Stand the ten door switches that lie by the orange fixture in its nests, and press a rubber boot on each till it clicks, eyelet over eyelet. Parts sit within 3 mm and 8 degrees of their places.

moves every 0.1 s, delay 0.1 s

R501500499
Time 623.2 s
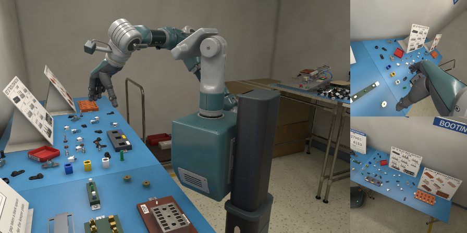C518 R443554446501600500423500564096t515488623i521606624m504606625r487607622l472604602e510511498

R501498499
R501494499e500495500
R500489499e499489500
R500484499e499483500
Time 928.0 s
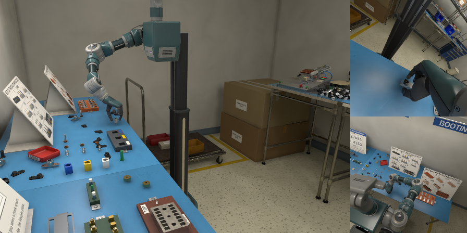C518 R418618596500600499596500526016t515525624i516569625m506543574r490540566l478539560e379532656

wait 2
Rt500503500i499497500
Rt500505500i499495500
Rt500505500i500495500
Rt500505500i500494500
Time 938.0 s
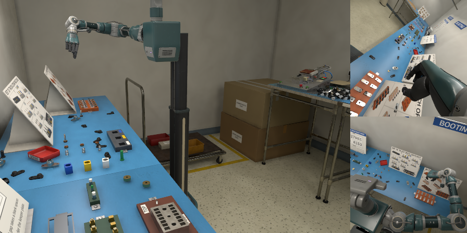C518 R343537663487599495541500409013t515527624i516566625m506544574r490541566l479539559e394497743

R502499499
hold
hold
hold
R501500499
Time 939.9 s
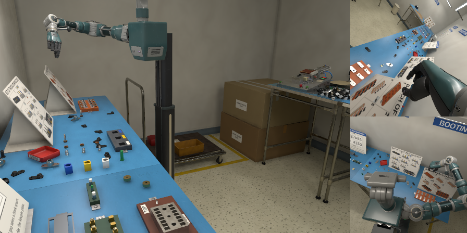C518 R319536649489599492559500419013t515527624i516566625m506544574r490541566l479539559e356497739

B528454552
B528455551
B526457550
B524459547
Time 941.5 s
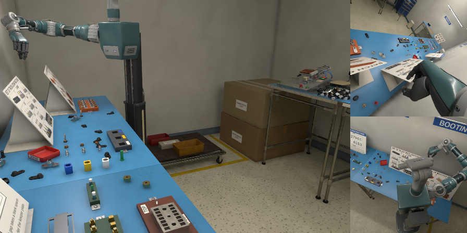C518 R287536619492599489581500442013t515527624i516566625m506544574r490541566l479539559e290497714

hold
hold
hold
hold
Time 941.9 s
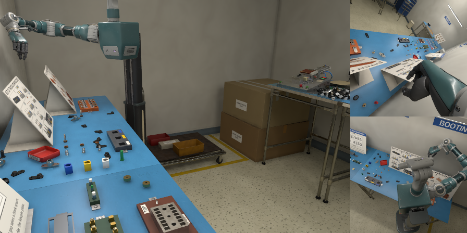C518 R287536619492599489581500442013t515527624i516566625m506544574r490541566l479539559e290497714

R502499501
R502499502
hold
hold
hold
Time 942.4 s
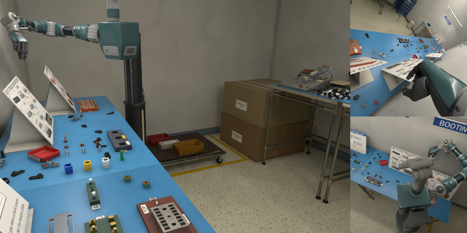C518 R287536620492599489581500442013t515527624i516566625m506544574r490541566l479539559e290497714

hold
Re501494501
Re501490500
Re502486501
Re502485500
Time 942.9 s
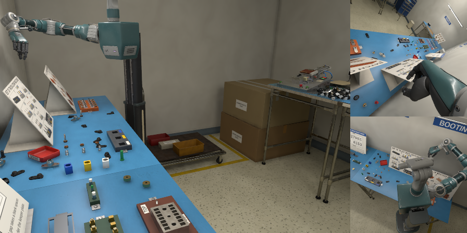C518 R287536620492599489581500442013t515527624i516566625m506544574r490541566l479539559e290495714

Re503484501
Re503484500
R503499500e503485499
Re503484498
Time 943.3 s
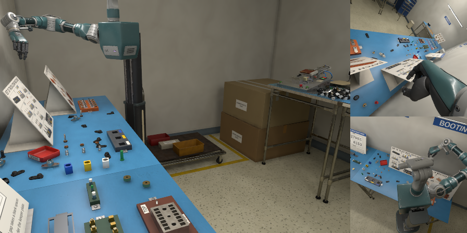C518 R286536620492599489581500442013t515527624i516566625m506544574r490541566l479539559e291488715

Re504483498
Re504482496
R502500500e505481496
Re503488497
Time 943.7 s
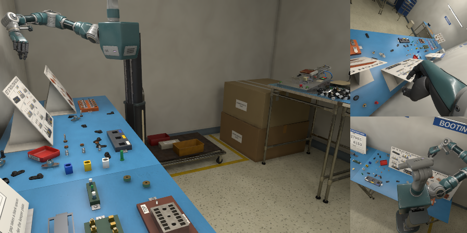C518 R287536620492599489581500442013t515527624i516566625m506544574r490541566l479539559e293480714

hold
hold
R500509504501500500500
R499518507e496515503
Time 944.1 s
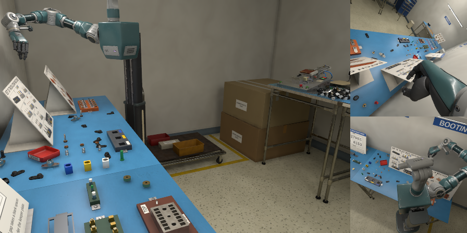C518 R287536620492599489581500442013t515527624i516566625m506544574r490541566l479539559e294477713

R499526507502499501500e494523504
R499529506502499502500e494524502
R498531506502499503500e495522502
R498531506502499503500e496521502
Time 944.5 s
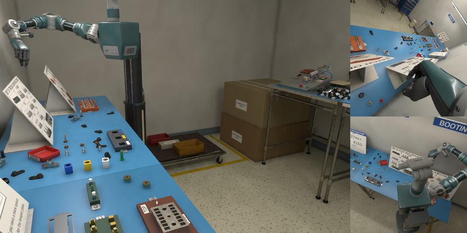C518 R285548623490599492582503443013t515527624i516566625m506544574r490541566l479539559e292484714

R498531507502499502500e496521500
R498531507502500502500e497521501
R497530507502500502500e498518502
R498530508502499502500
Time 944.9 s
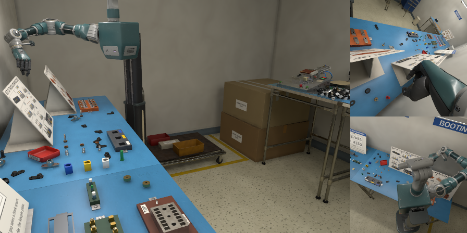C518 R283561625487599495582508444013t515527624i516566625m506544574r490541566l479539559e291493715

R498530509502499502500
R497530510501499502500
R497530510501499502500
R497529511e499512500
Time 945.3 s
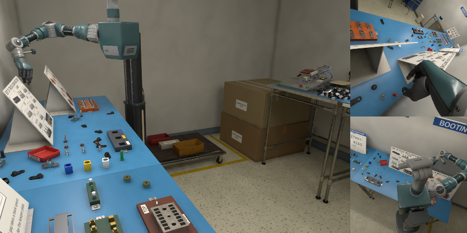C518 R281574629485599497583511445013t515527624i516566625m506544574r490541566l479539559e290497715

R496529512502500501500e500511502
R496528513
R496528514
R496525514
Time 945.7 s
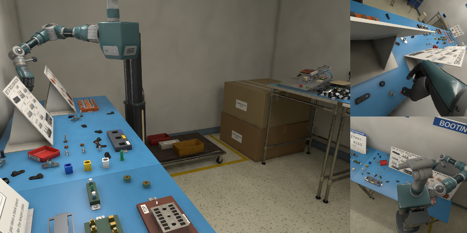C518 R279587634484599499583513446013t515527624i516566625m506544574r490541566l479539559e290502715

R498516510501500500500
hold
hold
hold
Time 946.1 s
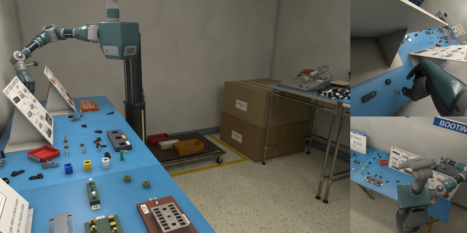C518 R278593638484599500583513446013t515527624i516566625m506544574r490541566l479539559e290504715

hold
R498509507
R495520514499501500500
R493525520499502499500
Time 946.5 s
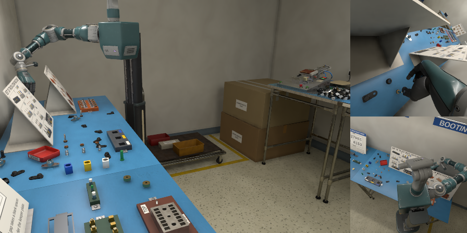C518 R277595639484599500583513446013t515527624i516566625m506544574r490541566l479539559e290504715

R493523521498503498500
R493521522498503497500
R493520523498503496500
R492519525498503496500
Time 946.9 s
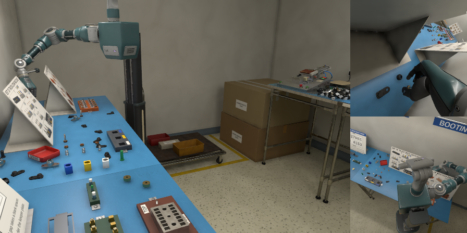C518 R274605648488599498581509442013t515527624i516566625m506544574r490541566l479539559e291508718

R491517525498503496500
R492513523498503496500
R493510520499502496500
R496506515500502497500
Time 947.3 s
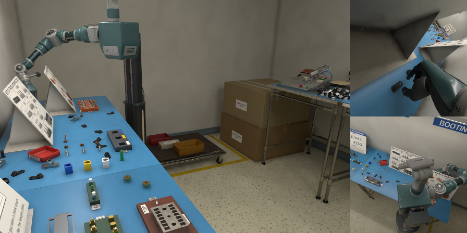C518 R270612658494600495579502438013t515527624i516566625m506544574r490541566l479539559e292511720

R498503510
hold
R501500502
hold
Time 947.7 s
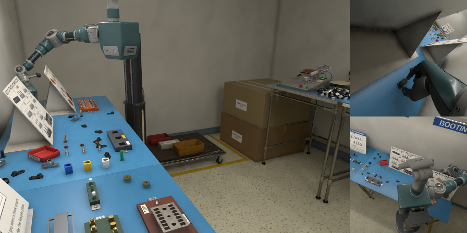C518 R268614662496600496578500437013t515527624i516566625m506544574r490541566l479539559e292512721

hold
R502502499500499500500
R502506499501498499500
R502510499
R502512500
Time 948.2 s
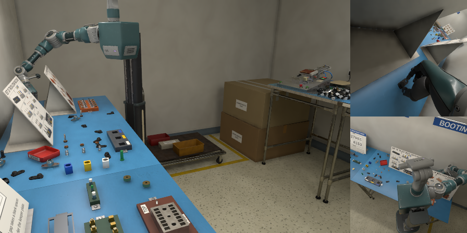C518 R268616661497600496579500439013t515527624i516566625m506544574r490541566l479539559e291513719

R502511501
R502508501
hold
R501501500
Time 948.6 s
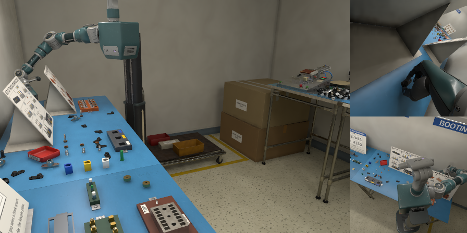C518 R269620661497600496579500439013t515527624i516566625m506544574r490541566l479539559e291515716

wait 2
Ri499501500
hold
R502498500
hold
